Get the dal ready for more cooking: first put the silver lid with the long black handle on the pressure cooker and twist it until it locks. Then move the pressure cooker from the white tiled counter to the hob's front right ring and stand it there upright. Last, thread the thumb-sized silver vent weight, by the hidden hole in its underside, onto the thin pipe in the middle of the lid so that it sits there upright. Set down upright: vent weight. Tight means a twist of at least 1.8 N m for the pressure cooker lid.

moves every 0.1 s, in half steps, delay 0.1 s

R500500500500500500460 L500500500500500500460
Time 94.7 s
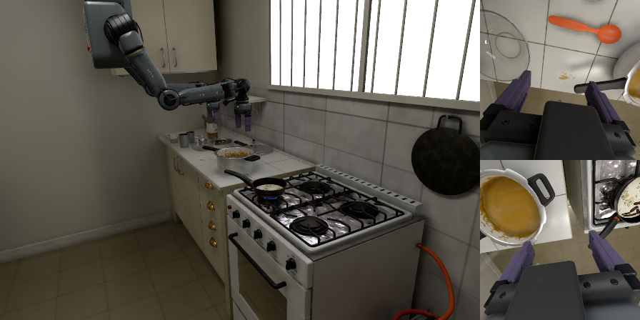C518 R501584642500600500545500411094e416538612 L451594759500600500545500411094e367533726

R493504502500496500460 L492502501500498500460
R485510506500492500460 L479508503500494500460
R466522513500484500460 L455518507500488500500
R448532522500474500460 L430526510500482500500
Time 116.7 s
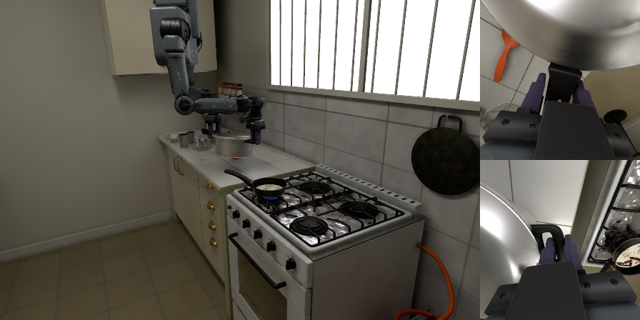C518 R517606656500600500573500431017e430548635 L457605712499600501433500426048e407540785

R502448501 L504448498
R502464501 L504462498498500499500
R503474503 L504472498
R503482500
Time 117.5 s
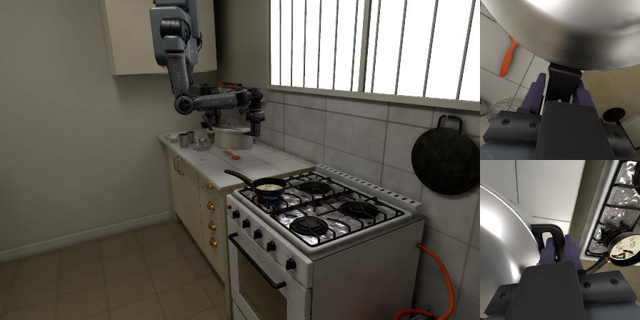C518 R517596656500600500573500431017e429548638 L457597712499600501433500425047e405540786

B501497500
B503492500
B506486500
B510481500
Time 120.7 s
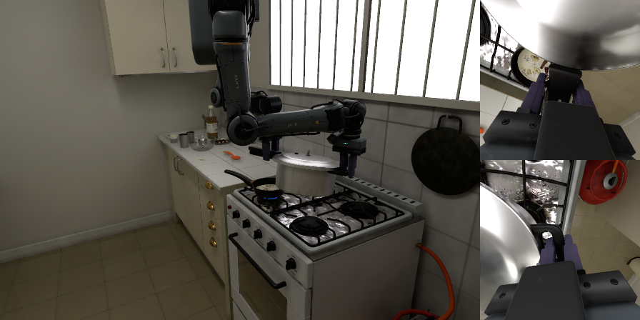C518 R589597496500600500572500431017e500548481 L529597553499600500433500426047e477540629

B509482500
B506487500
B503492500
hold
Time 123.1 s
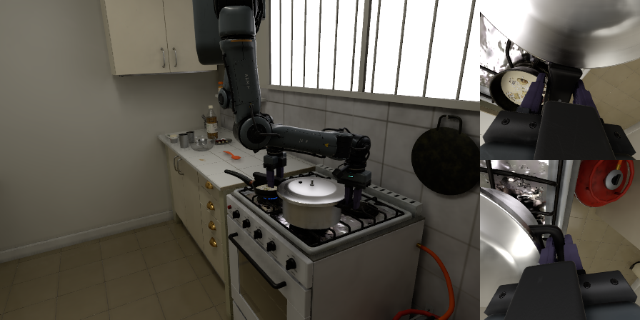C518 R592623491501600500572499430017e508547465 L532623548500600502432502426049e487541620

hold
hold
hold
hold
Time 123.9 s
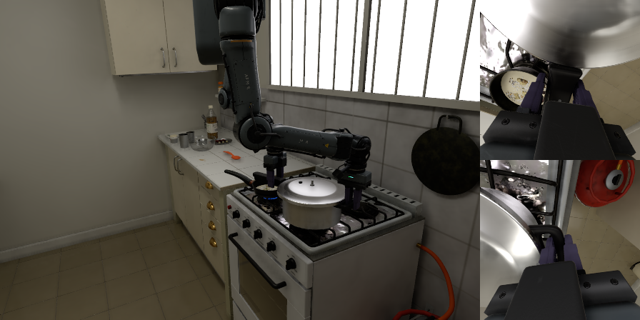C518 R592623491501600500572500430017e508547465 L532623548500600502432502426049e487541620

hold
hold
hold
hold
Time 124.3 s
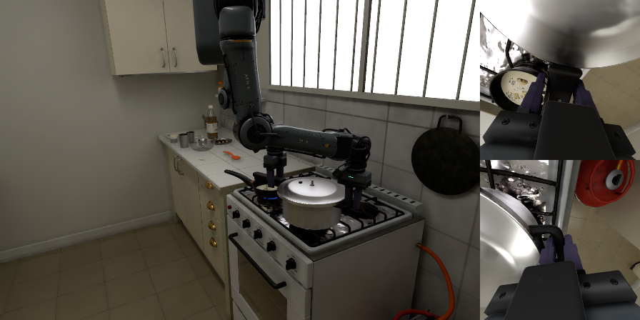C518 R592623491501600500572500430017e508547465 L532623548500600502432502426049e487541620

hold
hold
hold
hold
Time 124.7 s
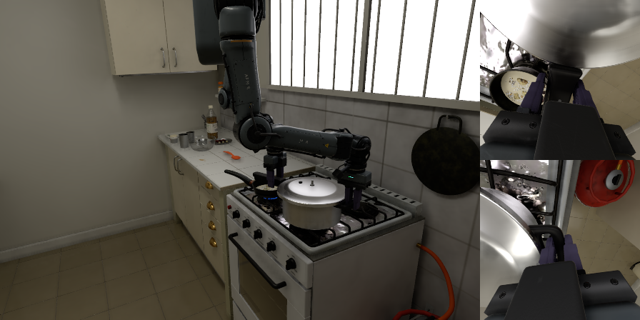C518 R592623491501600500572500430017e508547465 L532623548500600502432502426049e487541620

hold
hold
hold
hold
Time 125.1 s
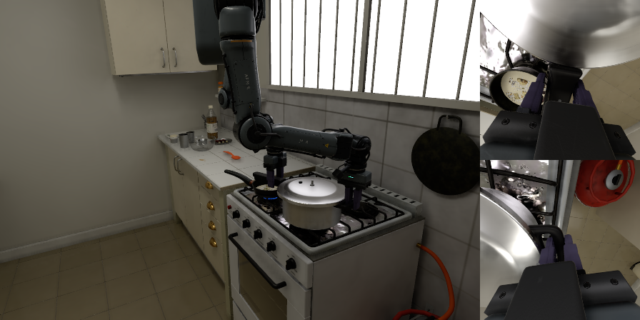C518 R592623491501600500572500430017e508547465 L532623548500600502432502426049e487541620

hold
hold
hold
hold
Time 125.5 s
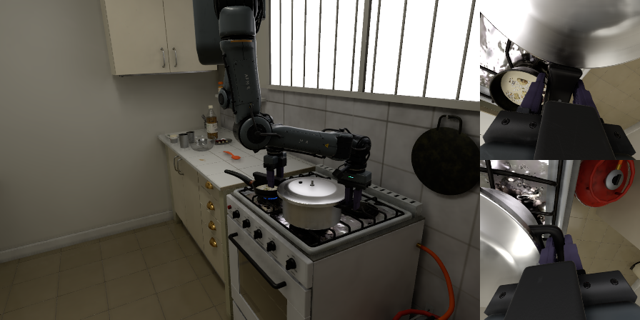C518 R592623491501600500572500430017e508547465 L532623548500600502432502426049e487541620

hold
hold
hold
hold
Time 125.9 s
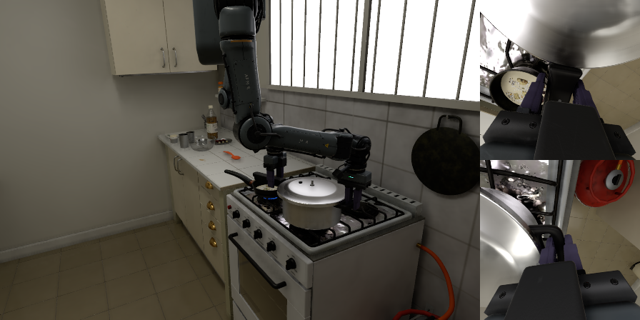C518 R592623491501600500572500430017e508547465 L532623548500600502432502426049e487541620

hold
hold
hold
hold
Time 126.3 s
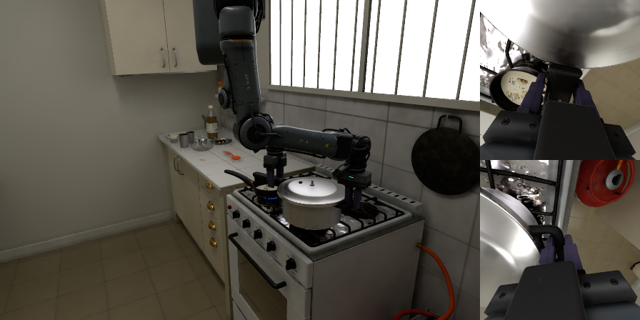C518 R592623491501600500572500430017e508547465 L532623548500600502432502426049e487541620

hold
hold
R500490497500500500500 L500500497500500500500
hold
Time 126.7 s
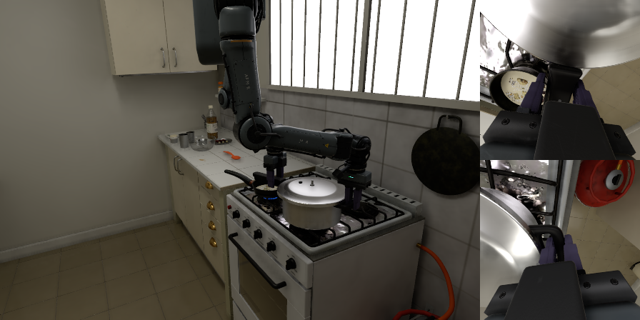C518 R592623491501600500572500430017e508547465 L532623548501600502432502427049e487541620

hold
hold
hold
R501490498500500500500 L501500498500500500500
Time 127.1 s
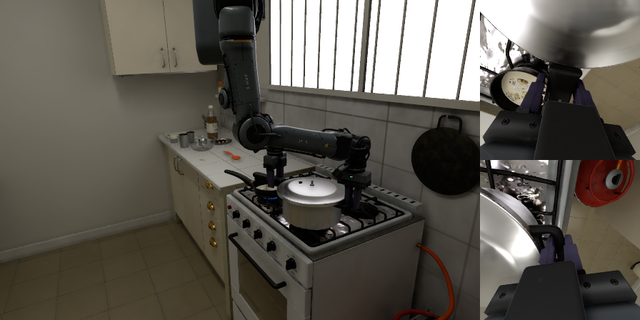C518 R592623490501600500571499430017e507547465 L532623548501600502432502427049e487541620

hold
hold
hold
R501502498500500500510 L501500498500500500521
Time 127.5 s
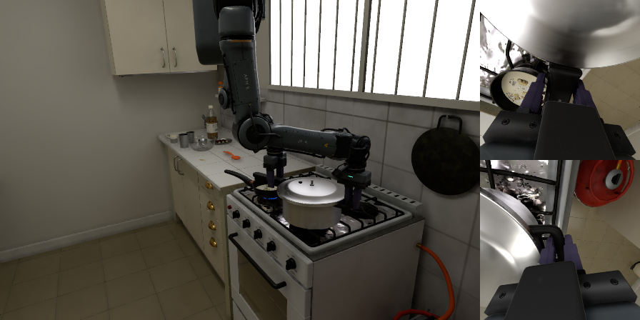C518 R592622490501600500571499430017e507547465 L532623548501600502432502427049e487541620

R501502498500500500509
hold
hold
hold
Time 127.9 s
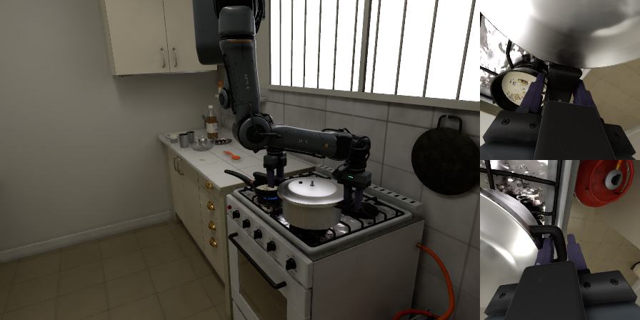C518 R592623490501600500571499430027e507547465 L533623547501600502432503427057e487541620

R498500499 L496502502
L494498501
R497498500499498502500 L494490498497498503500
R496492502499496502500 L494478501496496505500
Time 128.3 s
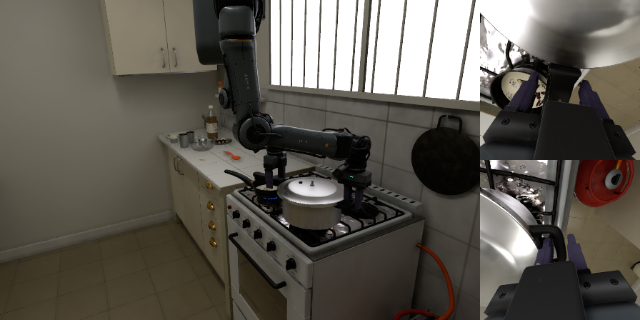C518 R592622490501600500571499430026e507547465 L532622547501600502432502427070e487541620

R497476500 L498458506499496502500
R498462496 L504446517500494497500
R495454488500504500500 L511452540499484492500
R486454476500508500500 L519464565500474487500
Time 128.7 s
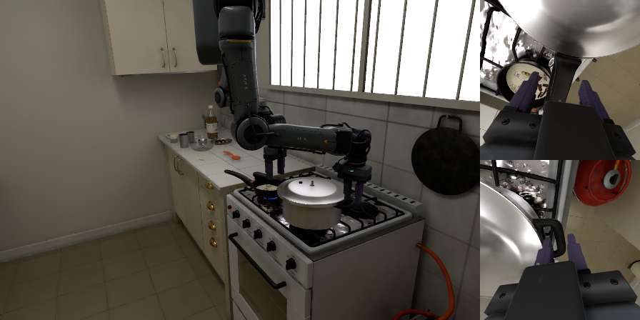C518 R592616490501600500572499431026e506548466 L532613550501600500436501423070e482539622

R476460460500510500500 L529478591500464482500
R470464442500514500500 L533490605498458477500
R460470429499518502500 L534494613499456476500
R458472422499520502500 L535494614500456474500
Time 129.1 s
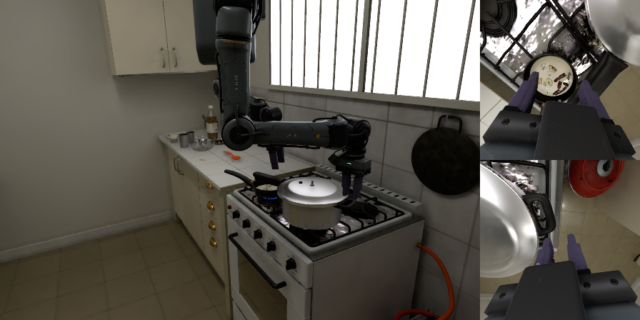C518 R586607479501600500565499424026e498548467 L539609570516599501461508408070e480529637

R458472419500520500500 L537492616499454473500
R457472420500520500500 L537496616498454475480
R457472420499520502500 L535506614499456476500
R461472421499520502500 L534518613499458476500
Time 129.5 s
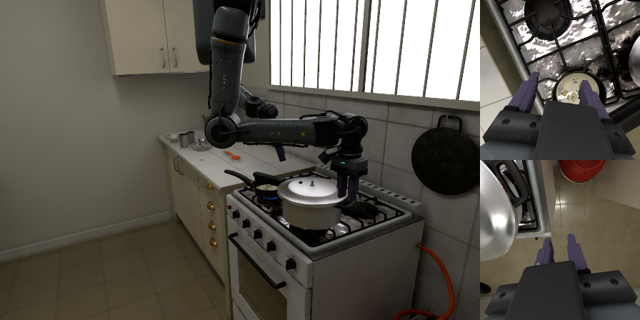C518 R576601461501600500553500415026e487547471 L546608596532594509497510401070e477516651

R465476430500518500500 L532532609499460476500
R469480441500516500500 L529544607499460479500e493500496
R479486457499512502500 L529552604499460479500e495514488
R488492474497506500500 L528552601499460479500
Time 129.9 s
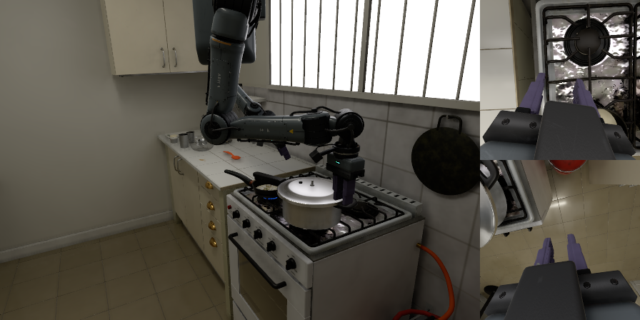C518 R568596446501600500541500409026e484546478 L553616620544588520530507405050e474512653

L523550591500464482500
L521544579500470484500
L516530557500478487500
L507516532499488492500
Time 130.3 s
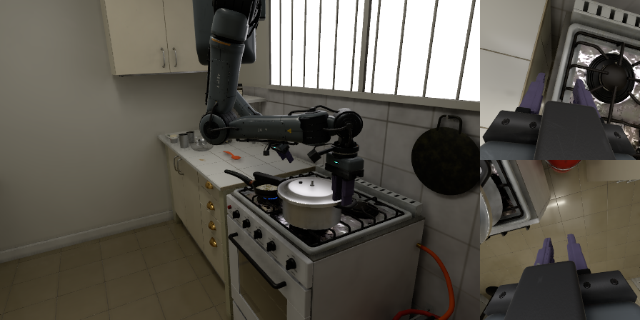C518 R567595444501600499539499408026e484546478 L559626640549581532553501415050e473518647

R500500500 L501508514500494497500
hold
hold
hold
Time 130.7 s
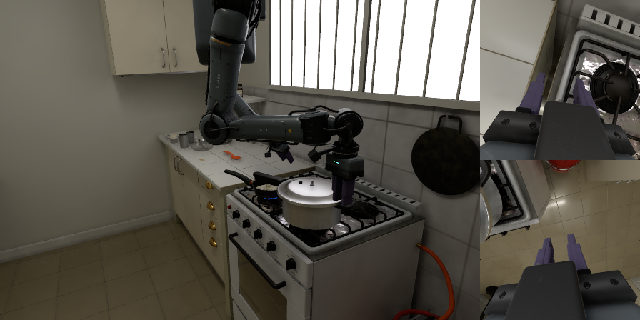C518 R567595444500600499540499408026e484546478 L559628642549580534557499418050e473520645

hold
B498503500
B496508499
B493514498
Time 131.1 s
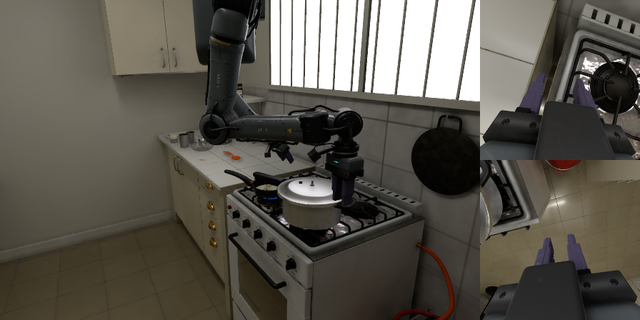C518 R567595445501600499540499408026e483546478 L559628643549580533557499418050e473520646

R499500502 B490519498
B487523498
B485528497
B483532496
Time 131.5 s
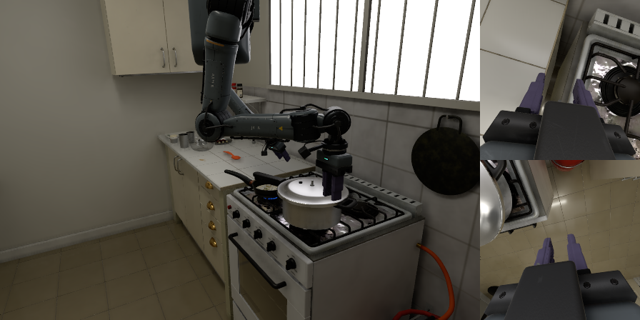C518 R562595454500600499539499408026e479546487 L555628652549580533556500417050e469520654

B481536496
B478540496
B476544496
B475548495
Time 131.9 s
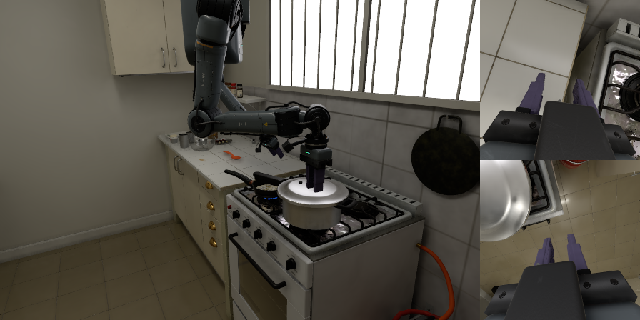C518 R552595470500600499538499407026e471546503 L548628668550580533555500417050e463520670

B473551494
B472554494
B470557494
B469559494
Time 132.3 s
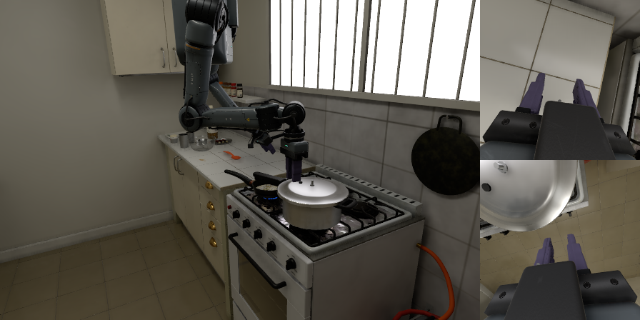C518 R540595492500600499536499407026e459546526 L539628691550580532554500416050e454520694

B468560494
B467561494
B467563493
B467564493
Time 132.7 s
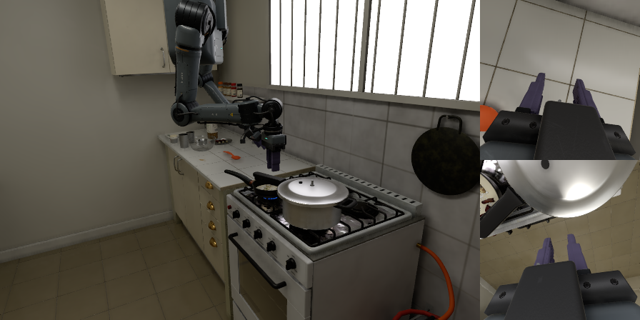C518 R525595519500600499534499406026e445546554 L528628718551580531552500415050e444520722

B466564493
B466563493
B467563493
B467562494
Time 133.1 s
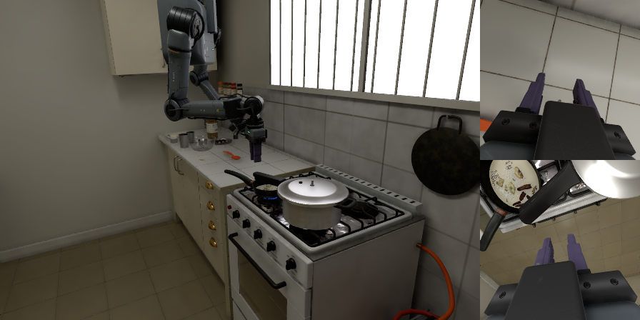C518 R511595548500600499532499405026e432546584 L518628746552580530550500413050e434520752

B468560494
B469559494
B470557494
B471554494
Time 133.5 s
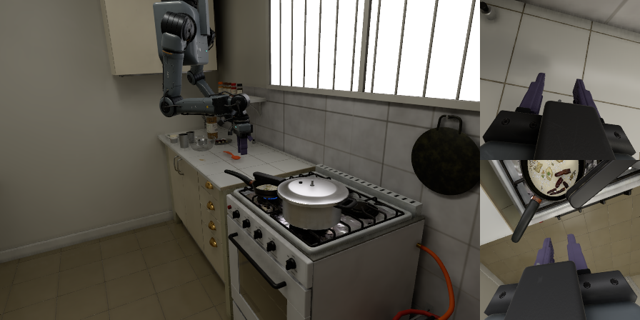C518 R498595575500600499530499405026e419546613 L509628773552580529548500413050e425520780

B473551494
B475548495
B476545495
B478541496
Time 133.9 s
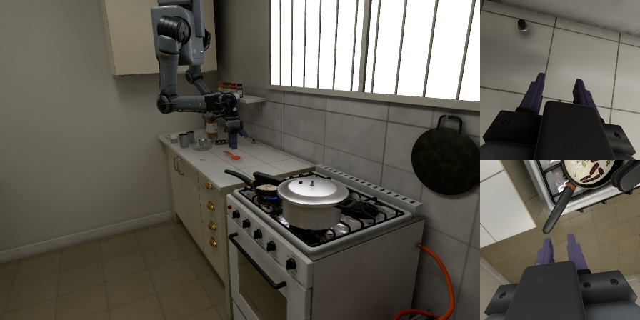C518 R487595597500600499529499404026e409546638 L502628795553580528547500412050e417520805

B480537496
B483532496
B485528497
B488524498
